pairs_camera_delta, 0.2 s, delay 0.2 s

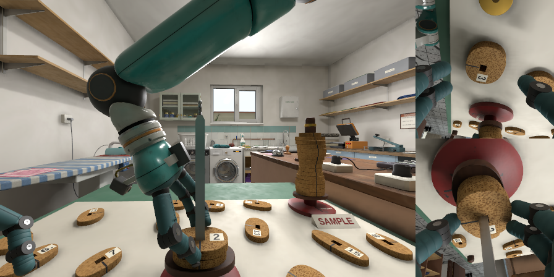R -18 143 222, 47 88 5, 7 -9 99, 49, tips 0 -34 145, 12 34 147, -12 30 146. L -237 161 153, 46 89 1, -20 9 98, 69, tips 0 44 145, 12 -42 146, -12 -42 147. Base. Head -1 0. Camera 233, 0 -100 0

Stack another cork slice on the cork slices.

R: position x=+0 y=+2 z=+0 grip=-15 thumb thumb_x=+0 thumb_y=+2 thumb_z=+0 index index_x=+0 index_y=-3 index_z=-1 middle middle_x=+0 middle_y=-2 middle_z=-1 | L: position x=+12 y=+13 z=+1 rotation rx=+0.0 ry=+0.0 rz=+0.5 grip=+1 thumb thumb_x=+0 thumb_y=+0 thumb_z=+0 index index_x=+0 index_y=+0 index_z=+0 middle middle_x=+0 middle_y=+0 middle_z=+0 | base forward=+0 left=+0 turn_left=+0.0 | head pan=+0.0 tilt=-0.1
